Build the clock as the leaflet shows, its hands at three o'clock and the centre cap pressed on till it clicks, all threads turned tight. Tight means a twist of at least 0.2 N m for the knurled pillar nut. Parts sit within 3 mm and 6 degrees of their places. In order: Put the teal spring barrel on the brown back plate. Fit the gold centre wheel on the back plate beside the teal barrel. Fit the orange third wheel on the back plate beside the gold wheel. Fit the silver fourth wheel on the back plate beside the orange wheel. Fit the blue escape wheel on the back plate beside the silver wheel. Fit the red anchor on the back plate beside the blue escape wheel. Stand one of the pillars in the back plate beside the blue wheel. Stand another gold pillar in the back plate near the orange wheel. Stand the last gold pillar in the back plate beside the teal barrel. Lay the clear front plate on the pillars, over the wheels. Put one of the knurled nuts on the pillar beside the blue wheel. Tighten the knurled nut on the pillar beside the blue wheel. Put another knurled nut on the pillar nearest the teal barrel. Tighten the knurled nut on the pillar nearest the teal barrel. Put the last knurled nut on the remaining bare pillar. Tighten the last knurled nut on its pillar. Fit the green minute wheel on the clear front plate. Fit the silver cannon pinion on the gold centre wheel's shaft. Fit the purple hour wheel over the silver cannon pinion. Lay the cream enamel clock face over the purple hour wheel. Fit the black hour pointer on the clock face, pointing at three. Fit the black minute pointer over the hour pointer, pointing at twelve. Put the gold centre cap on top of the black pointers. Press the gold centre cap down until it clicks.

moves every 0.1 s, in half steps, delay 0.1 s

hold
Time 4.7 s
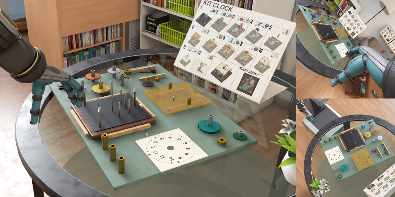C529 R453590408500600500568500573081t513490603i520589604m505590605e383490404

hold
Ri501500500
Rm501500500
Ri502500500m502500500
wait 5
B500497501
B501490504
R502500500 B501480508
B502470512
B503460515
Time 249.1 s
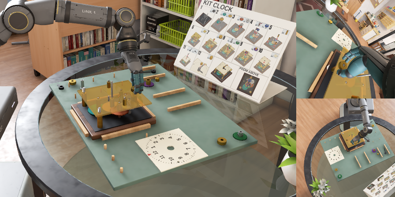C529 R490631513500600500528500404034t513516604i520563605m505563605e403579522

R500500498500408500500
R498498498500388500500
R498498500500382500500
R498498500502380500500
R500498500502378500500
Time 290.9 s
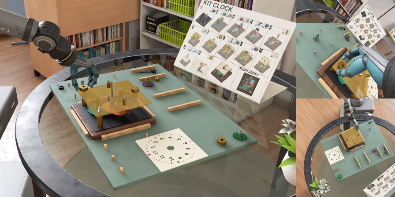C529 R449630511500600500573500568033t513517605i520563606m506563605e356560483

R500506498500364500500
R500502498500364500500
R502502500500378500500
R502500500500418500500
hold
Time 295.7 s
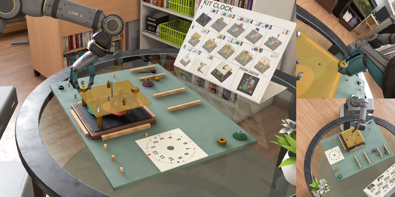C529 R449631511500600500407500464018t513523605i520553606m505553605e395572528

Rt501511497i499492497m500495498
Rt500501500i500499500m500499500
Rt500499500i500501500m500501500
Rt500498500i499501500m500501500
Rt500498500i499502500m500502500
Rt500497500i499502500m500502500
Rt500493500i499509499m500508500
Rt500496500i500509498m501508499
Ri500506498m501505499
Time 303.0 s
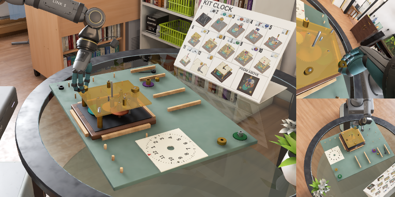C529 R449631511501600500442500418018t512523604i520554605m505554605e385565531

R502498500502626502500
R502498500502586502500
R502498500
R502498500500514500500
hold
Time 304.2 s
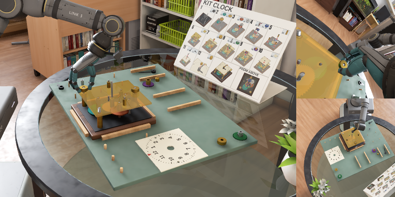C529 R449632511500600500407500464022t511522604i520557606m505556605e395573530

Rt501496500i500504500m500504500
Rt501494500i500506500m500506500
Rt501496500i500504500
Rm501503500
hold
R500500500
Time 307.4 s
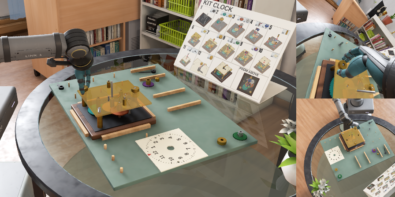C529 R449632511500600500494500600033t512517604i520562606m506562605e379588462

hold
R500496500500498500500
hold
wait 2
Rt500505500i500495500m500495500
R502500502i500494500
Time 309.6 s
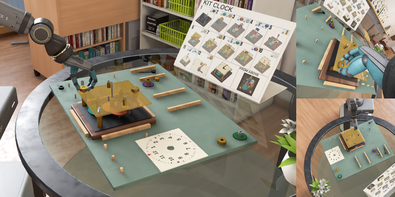C529 R449631511500600500600500496018t511523604i522552606m505553605e351553502

R500504502500626500500
R500502502498634500500
R502502502498638498500
R502500502498640498500
R500500502498640500500
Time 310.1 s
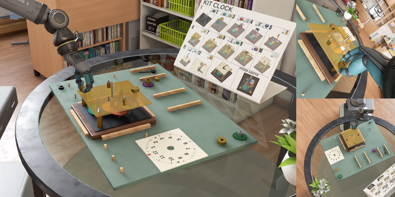C529 R449631510500600501555501416017t511522604i521552606m505553605e362553516

R500500502498640500500t506518495
R501502504498640500500e600550577
R501502504500640500500
R503500504500638502500
R503500504500638502500
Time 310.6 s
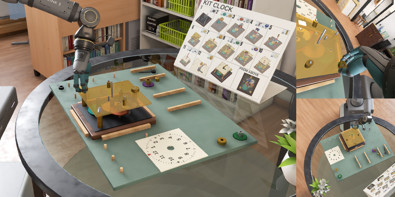C529 R449631510501600500457501410017t511522604i521552606m505553605e382563530

R503500504500638502500
R503500504500622500500
R504500501500580500500t506518495i497488496
R504500501
R504500501502512502500
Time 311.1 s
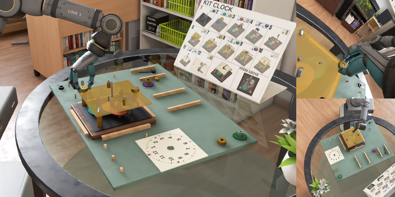C529 R449631511501600499408500461017t512523604i522552606m505553605e394572530

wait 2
Rt504515495i497489496m500492497
Rt502506499i498495499m500497499
Rt500499500i500501500m500501500
hold
Rt500498500i500501500m500501500
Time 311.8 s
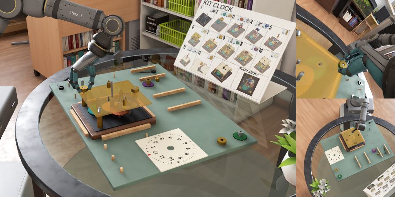C529 R449631511500600500407500464020t512522604i522555606m505555605e396573530

Rt500498500i500502500m500501500
Rt500495500i500504500m500504500
R500498500t500494500i500509499m500507500
Rt500496500i499507499m500507500
Ri499504499m500503500
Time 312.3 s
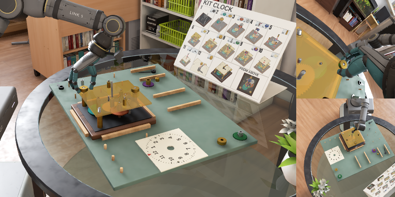C529 R449632511500600500407500464033t512517604i521562606m505562605e396573530

Ri499500500
Ri499499500
R500500500500496500500
R500500500500464498500
R500500500500422498500
R500498500500386500500
R500498500500370500500
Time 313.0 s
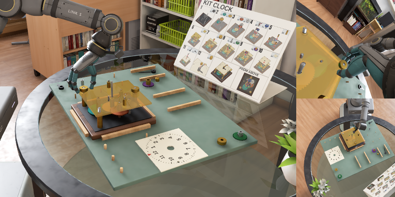C529 R449632511501600500414501449034t512516604i520563605m505563605e393571531

R500498500498364500500
R500498500498362500500
R500498500498362500500
R500498500500362500500
R500498500500364500500
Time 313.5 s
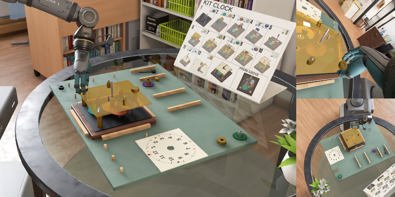C529 R449632511500600500493500400034t512516604i520563605m505563605e375559527

R500500500500364500500
R500500502500364500500
R500500500500366500500
R500498500500372498500
R500496498502382498500e459502434
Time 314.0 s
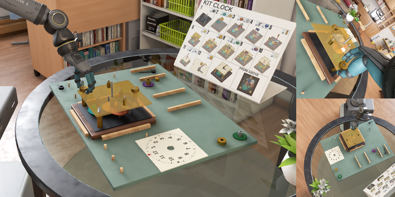C529 R449632511498600500586501448034t512516604i520563605m505563605e354553509

R501496496502388498500
R501496496502388498500e496522389
R503496495500384498500
R502500498500376500500
R502506500500370502500
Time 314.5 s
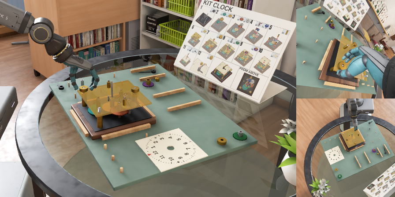C529 R449630511500600500598500521034t512516604i520563605m505563605e351556493

R502508500500366502500
R502508498500364502500
R500506498500364500500
R500504498500372500500
R500502500500408500500
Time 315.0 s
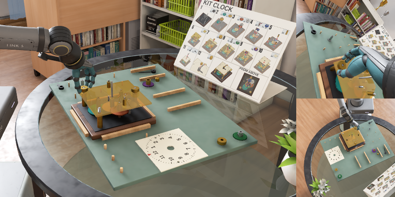C529 R449631511500600500530500596034t512516604i520562605m505563605e372582462

R502498500500450500500
hold
hold
R500498500
hold
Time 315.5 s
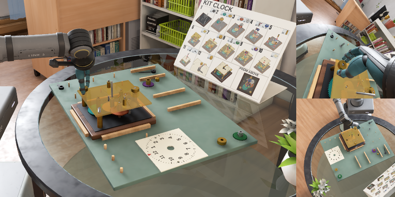C529 R449632511500600500499500600034t512516604i520562605m505563605e378586462

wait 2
R500500500t501503500i500497500m500497500
Rt501505500i500495500m500495500
Ri500495500m500495500
Rt500504500i500495500m500495500
Rt500504500i500495500m500494500
R500500500500508500500t500504500i500495500m500494500
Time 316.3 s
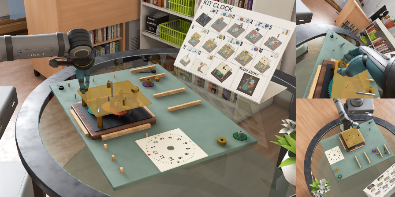C529 R449632511500600500499500600023t513521605i520556605m505557606e378585462

R500500500500544500500t500499500m500494500
R500498500500586500500t500505499m500498499
R500498498500618500500t501512497i499495498m500496497
R500498498502632500500t502519494i498493497m499493496
R500498500502636500500i498492497
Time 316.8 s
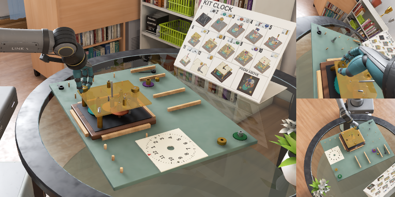C529 R449631511500600499553501584019t512522604i520554605m505554605e363574466

R500496500502636498500t503518494i498491497m499491496
R500496500500630498500t503518495e442394676
R500498500500624498500e464422676
R500502502502618500500i499490497
R500504502502616500500
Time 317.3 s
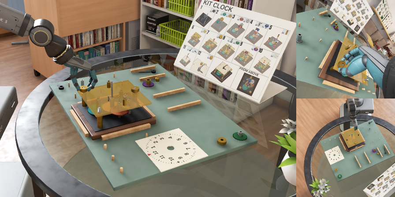C529 R449631511500600499599500515018t512523604i520554605m504554605e352556492

R500502502502618502500
R502500502500624500500
R502500500500630498500
R502500500498636498500
R502498500498638498500
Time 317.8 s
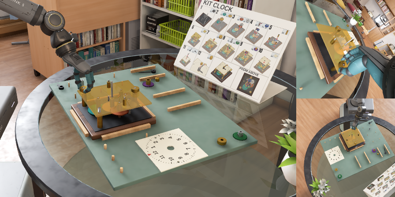C529 R449632511500600501567501426018t512524604i520554605m504554605e359553514

R502498500498638500500e591530582
R500498502498636500500
R500498502498636500500
R500498502500636500500
R500498502500636500500
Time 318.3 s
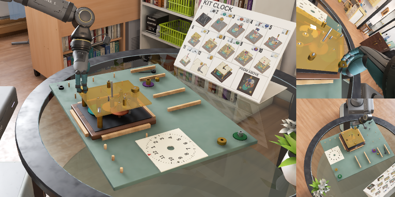C529 R449632511500600500485500401018t512523604i520554605m504554605e374559527

R500498502500636500500
R502498502500636502500
R502498502502620502500
R502498502502578502500
R500498502502538500500
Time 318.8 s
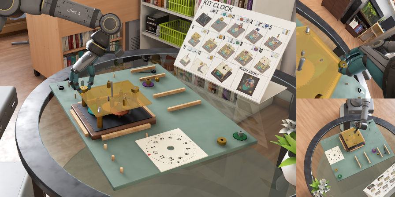C529 R449632511500600500409500459018t512523604i521554605m504554605e395573530

hold
R500498502500502500500
hold
Rt503515495i498491497m500493498
Rt501506498i499496499m500497499
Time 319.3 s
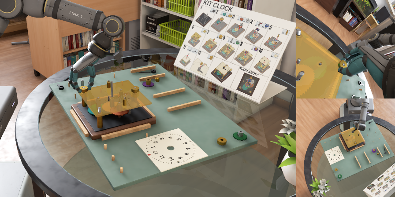C529 R449632511500600499407500464018t512523604i520554605m504554605e396573530

Rt500499500i500501500m500501500
Rt500499500i500501500m500501500
Rt500498500i500502500m500502500
Rt500498500i500502500m500502500
R500494500t500496500i500505500m500504500
Rt500495500i500507500m500506500
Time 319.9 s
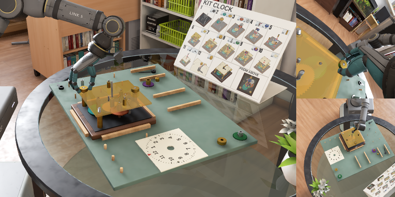C529 R449632511500600500407500464024t512520604i521557605m504556605e396574530

Rt501496500i499505500m501505500
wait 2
Ri500499500
R502500500500498500500
R502500500500464500500
R500500500500422500500
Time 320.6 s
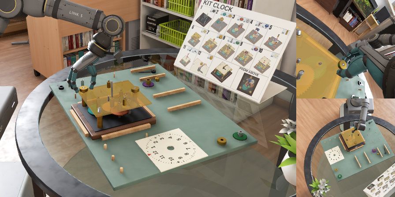C529 R449632511500600500407500463033t513516604i520562605m505562605e395573530

R498498500500386500500
R500498498500370500500
R500498500500366500500
R500498500500364500500
R500498502500364500500
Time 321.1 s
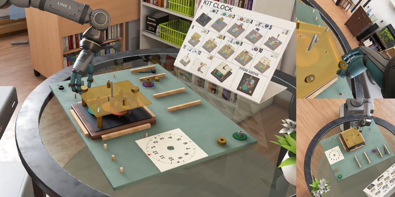C529 R449632511500600500455500411033t513516604i520562605m505562605e383564531

R500498500500364500500
R500500500500364498500
R500500500500364498500
R500500502500364498500
R500498502500366500500
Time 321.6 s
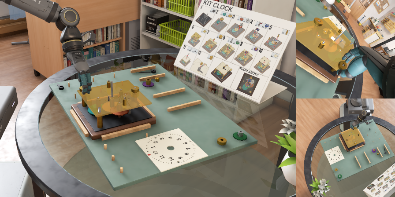C529 R449632511500600500558500419033t513516604i520562605m505562605e359553514

R500498500500372500500
R500498498500380498500e458504432
R501496496500384498500
R501494496502384498500e496526377
R503496495502380500500
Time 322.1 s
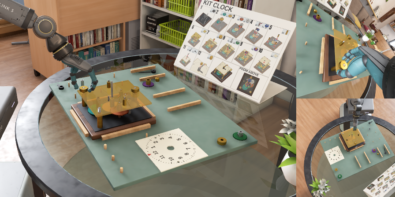C529 R449631511499600500599500488033t513516604i520562605m505562605e351553503

R502502498500374500500e537586309
R502510498500368502500
R502510498500366500500
R502508498500378500500
R500504500500416500500
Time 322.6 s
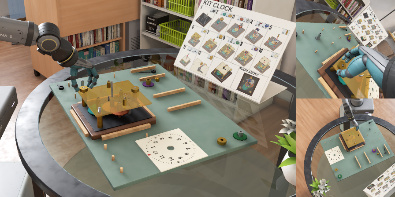C529 R449631511500600500563500578033t513516604i520562605m505562605e363576464

R500502500
hold
hold
hold
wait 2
R502498500t500504500i500496500m500497500
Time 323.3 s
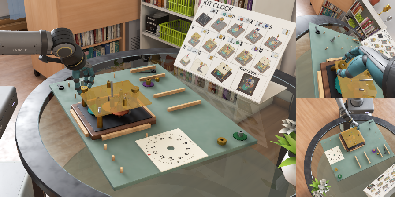C529 R449632511500600500540500592033t513516604i520562605m505562605e367580462

Rt500505500i500495500m500496500
R502498500i500495500m500496500
Rt500504500i500494500m500496500
Rt500504500i500494500m500496500
Rt500499500i500494500m500496500
Ri500500499m500496500
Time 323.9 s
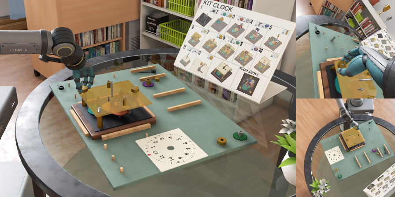C529 R449631511500600500540500592022t513520605i520554606m505555605e367580462

R500500500500506500500t500501500i500498499m500500501
R500498500500540500500t501511498i499493498m500497499
R500498500500578500500t501519495i498488497m500493497
R500498500500608500500
R500498500502620498500t502518495i498489497m500492497
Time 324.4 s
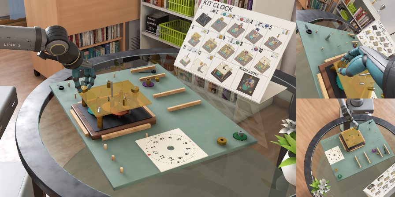C529 R449631511500600499563501578019t512522604i521553606m505554605e363575464

R500496500502620498500t504520494i498488496m499492496
R500496500502618498500t505523492i497486495m499490495
R500500500502616500500t505524491m499489495
R500504502500614502500
R500504502502616502500
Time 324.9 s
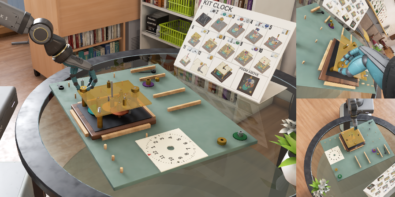C529 R449631511500600500600500495017t512523604i520553606m505554605e351553502

R502502500500618502500
R502502500500622500500
R502502500498624498500
R502500500498626498500
R500500500498624500500e579520572
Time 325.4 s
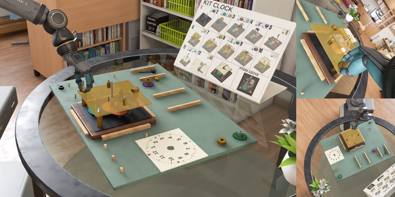C529 R449631511500600500560500420017t511523604i520553606m505554605e361553515

R500500500500612500500
R500500502498596500500
R500500502498582500500t507523492i498485495
R500500502500576500500
R500500502500572500500
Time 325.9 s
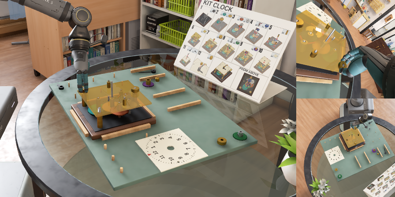C529 R449631511500600499500499400017t509524604i521552606m505554605e372557526

R500500502502572500500
R500500502500572502500t510523492
R500500502502574502500
R500498502500574502500t513523492
R498498502502572500500
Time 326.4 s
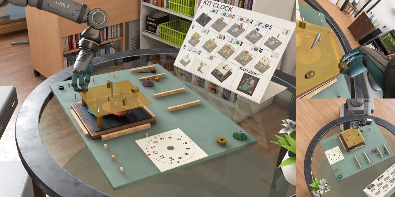C529 R449632511500600500450500414016t508524604i522551606m505555605e383564531

R498498502500556500500
hold
Rt504523491i496488495m499485494
Rt497516494i497489495m499484494
Rt493509496i498491497m500488496
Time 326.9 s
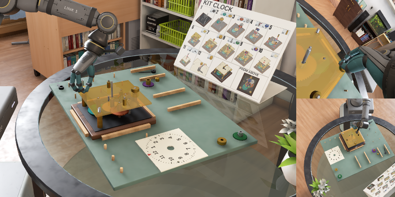C529 R449632509500600499426499433000t523540599i519545604m505552604e390569531

hold
Rt495506498i498492497
Rt494498501i499499499m499495498
Rt492485504i501510500m499505500
Rt491477505i502516501m500510501
Rt490474506i501514501m500510501
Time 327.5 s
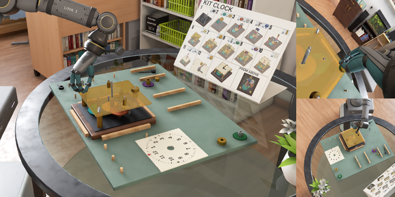C529 R449632509500600499426499433000t523540599i520548605m505553604e390569531

R500496512t488471505i500509501
R500496514502498500500t486468504
Rt484465503i499501500m500501500
Rt482463502m500499500
Rt481468500m500499500
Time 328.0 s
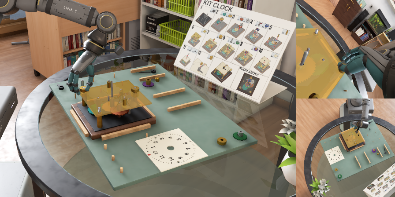C529 R449632510500600500426500433034t516515604i520562606m505563605e390569532

Rt497501500
Rt505514501
Rt507517501
hold
R502498498500488500500t502505500
